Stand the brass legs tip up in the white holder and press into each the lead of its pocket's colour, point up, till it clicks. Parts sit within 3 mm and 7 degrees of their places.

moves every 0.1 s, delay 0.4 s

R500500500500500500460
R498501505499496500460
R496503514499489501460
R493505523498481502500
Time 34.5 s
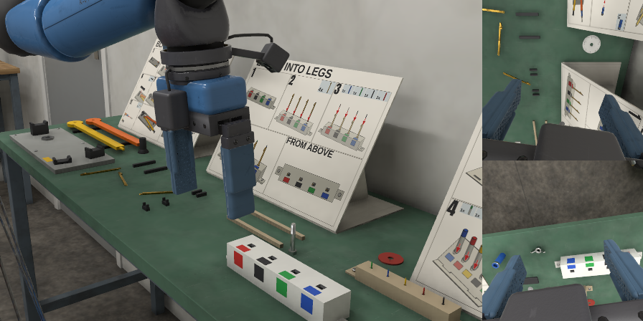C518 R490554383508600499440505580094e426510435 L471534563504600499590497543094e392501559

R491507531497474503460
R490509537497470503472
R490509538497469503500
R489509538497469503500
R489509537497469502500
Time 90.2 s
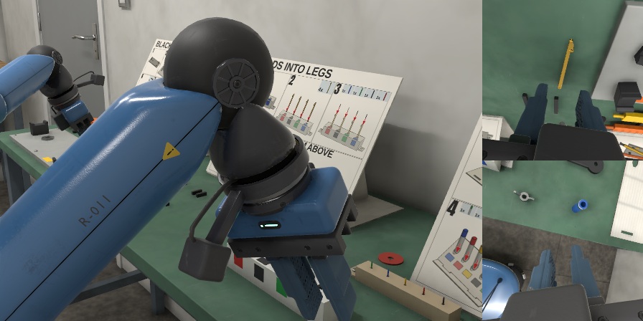C518 R517567351540590516582472451022e432561322 L417592552537591521451500587036e380546462

L500510500
L500506500
L500503500
hold
hold
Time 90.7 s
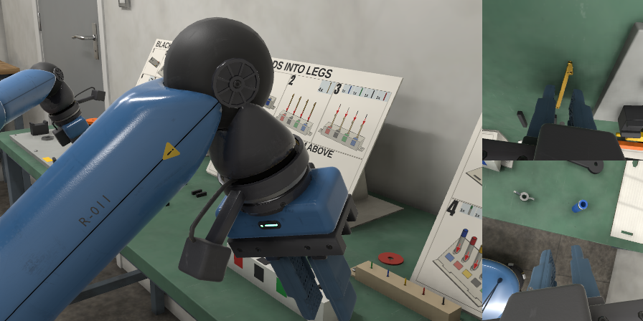C518 R517567351540590516582472451022e432561322 L416601552537591521451500587020e380546461

L499500500500500500480
hold
hold
hold
hold
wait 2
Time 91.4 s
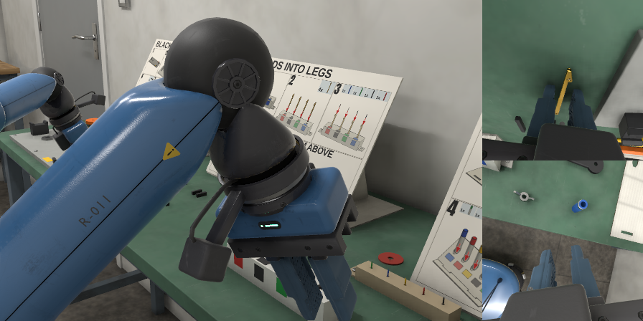C518 R517567351540590516582472451022e432561322 L416602552537591521451500587020e380546461

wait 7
L500493500
L501485499500501500500
L505473496502503501500
L511464490505505503500
L521463480510510507500
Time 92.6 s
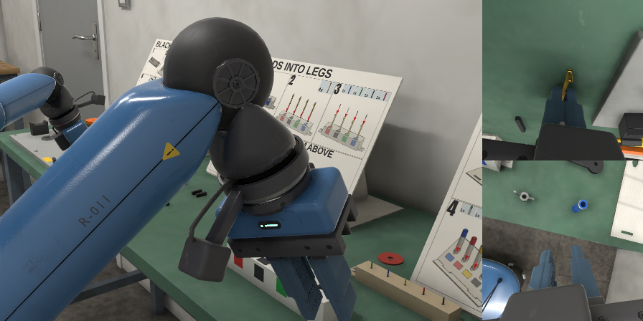C518 R517567351540590516582472451022e432561322 L416602552537591521451500587004e380546461

L531467471513514510500
L536475466514516511500
L538482464514517512500
L538488462515517512500
L538491461515517512500
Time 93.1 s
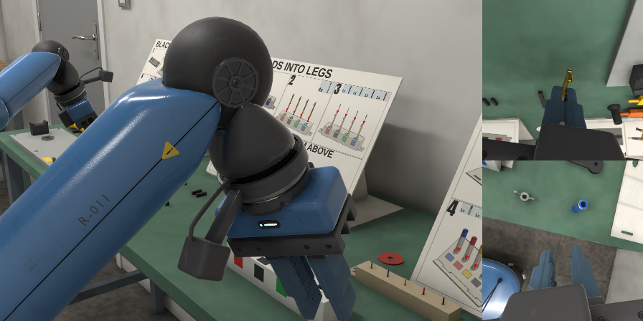C518 R517567351540590516582472451022e432561322 L423586545533591527462487592004e382549456

L538493461515517512500
L538494461516518512500
L537496461516518511500
L536497461516518511500
L537496462517518511500
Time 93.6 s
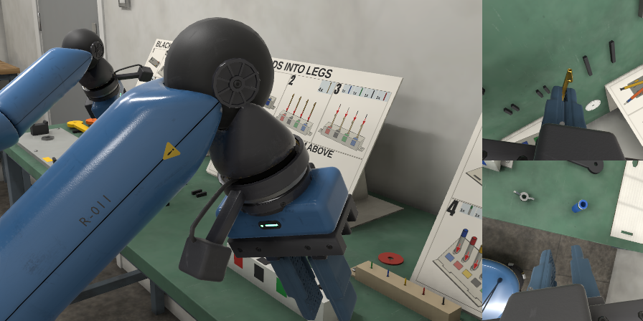C518 R517567351540590516582472451022e432561322 L443577525524587543498456590004e388555439

L537496462517519510500
L537496462516519509500
L538496461516519509500
L539495461516519509500
L538495460516519509500
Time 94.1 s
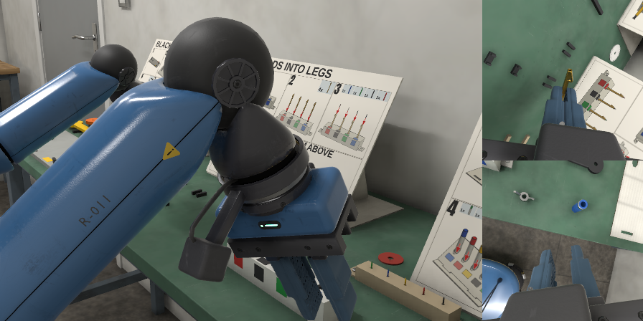C518 R517567351540590516582472451022e432561322 L463575503524575562537434565004e388558424

L538493459516520508500
L538493457515520508500
L538493456514519509500
L537493455514519509500
L535493454514520510500
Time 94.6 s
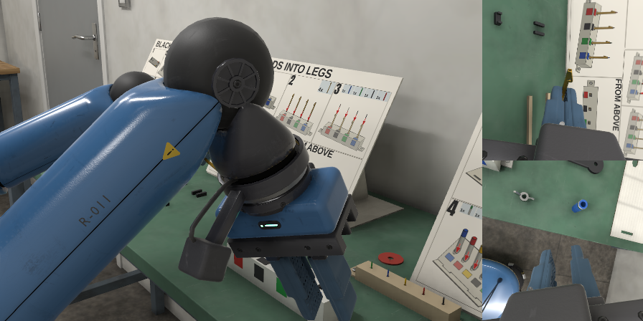C518 R517567351540590516582472451022e432561322 L484572481537559572566429524004e388559417

L533495453514519511500
L531496451514519511500
L529497450514519511500
L526499449514518512500
L524502448514518513500
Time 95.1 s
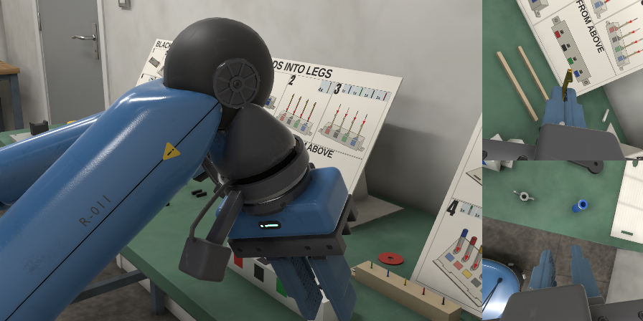C518 R517567351540590516582472451022e432561322 L504569456554547570578442478004e393558413

L521506447515518513500
L518509448515517513500
L513511454513515511500
L509514461511513509500
L505516473508509506500
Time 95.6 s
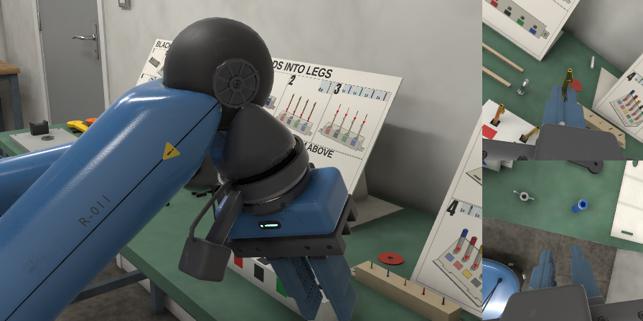C518 R517567351540590516582472451022e432561322 L518569427567542561574472439004e400556407

L503516484504505504500
L501510493502502502500
hold
L500500500
hold
